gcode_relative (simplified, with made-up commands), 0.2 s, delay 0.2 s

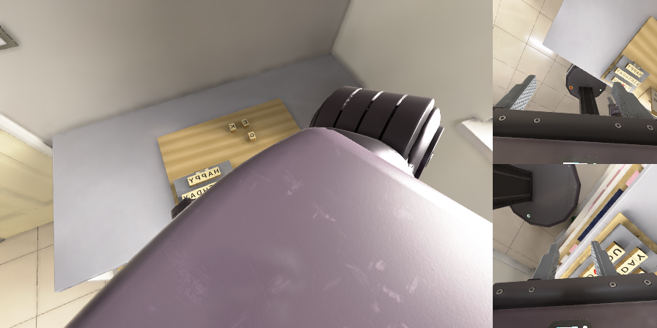R 230 -43 137, 1 0 -100, 97 25 1, 46. L 545 192 542, 0 0 -100, 0 -100 0, 110. Base. Head -50 64. Camera 94 -48 759, 28 -34 -90, -77 -64 0

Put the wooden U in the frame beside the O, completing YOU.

M2
